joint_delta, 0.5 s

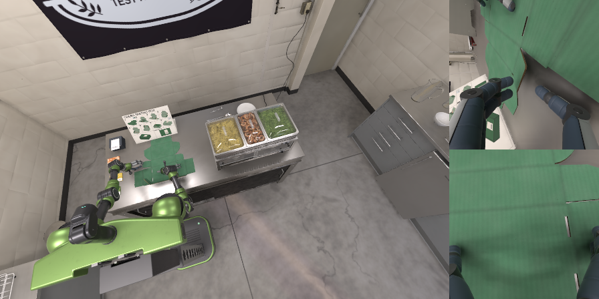R joints -12 9 78 38 -58 80, 611 -71 1, 47 -4 -88, -3 -100 3, 126, tips 0 -103 127, 12 102 129, -12 103 128. L joints 7 43 28 13 -69 -83, 712 172 36, 25 -75 -61, -19 58 -79, 35, tips 0 27 145, 12 -26 147, -12 -26 147. Torso joints 780. Base. Camera -130 -469 1575, 44 -8 -89, -28 -96 -5

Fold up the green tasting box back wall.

R496502470493516487500t500512509i500501499m500483511 L550440633498397394489t500491498i500508498m500508498 T499 B500500500
